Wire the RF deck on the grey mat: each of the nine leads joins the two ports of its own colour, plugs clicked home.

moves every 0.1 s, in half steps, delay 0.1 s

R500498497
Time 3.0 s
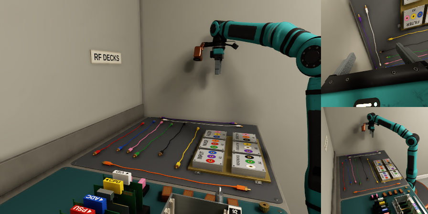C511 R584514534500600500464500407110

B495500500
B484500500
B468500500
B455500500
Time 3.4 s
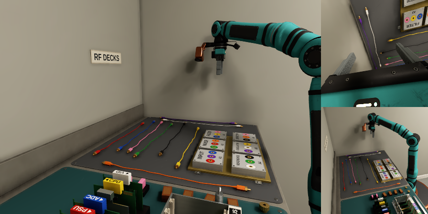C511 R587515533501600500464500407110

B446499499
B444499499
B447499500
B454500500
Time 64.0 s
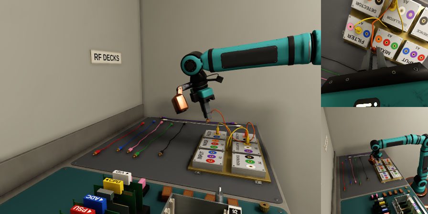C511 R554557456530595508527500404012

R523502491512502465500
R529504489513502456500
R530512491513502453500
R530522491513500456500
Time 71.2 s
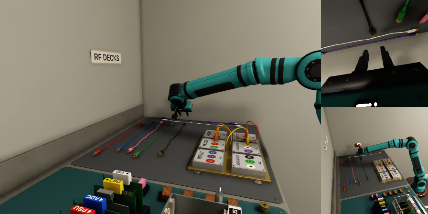C511 R539574541525562574405500532032

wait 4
R502496496
hold
hold
R500496497
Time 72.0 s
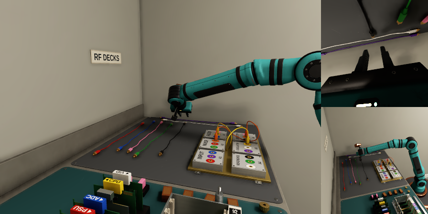C511 R539574541526561575405501532032

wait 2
R503542508498500501500
R504582516
R504582516
R503544508
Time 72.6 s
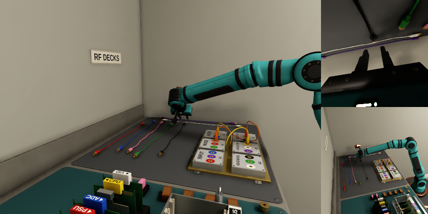C511 R539581543526561575405500532032

hold
hold
hold
R500498497500500500468
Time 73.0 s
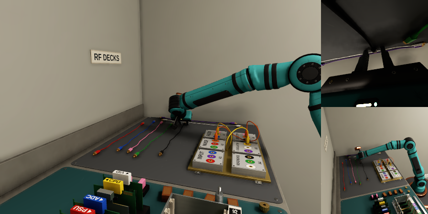C511 R540587544526561575405500532032

hold
hold
hold
hold
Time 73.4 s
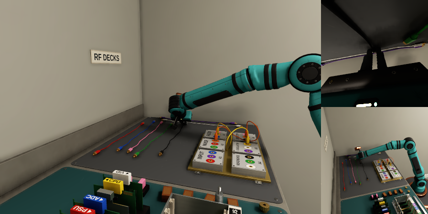C511 R540587544526561575405500532012

hold
R505464494497502502500
R509430489494506502500
R519392474489514505500
R526376461485520506500
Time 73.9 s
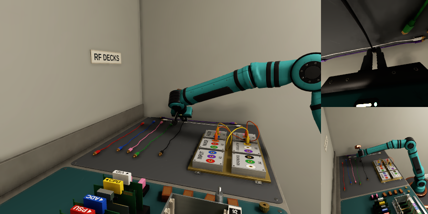C511 R541579543527564572406500535012

R536368447480526510500
R545372436477532512500
R555390419472538515500
R566414403468544521500
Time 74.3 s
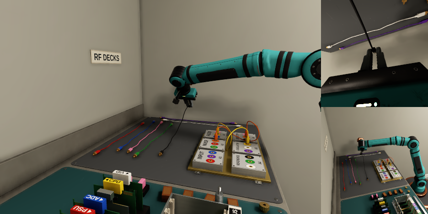C511 R549554531534576555415499553012

R575444389466548525500
R581470380467552529500
R582490377466554532500
R583496376468554535500
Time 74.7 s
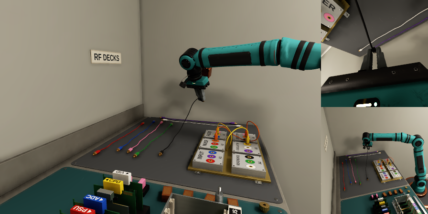C511 R561547513533589531433499574012

R583498376472554537500
R582498374476554539500
R582498374480554541500
R582498377484552543500
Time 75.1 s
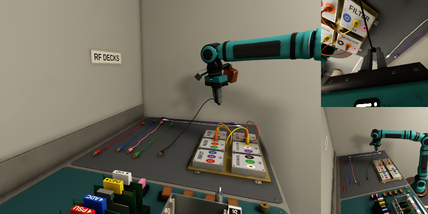C511 R576547490515599507463500593012

R582500377488552545500
R581504380492550543500
R578518382495548541500
R574532390498544536500
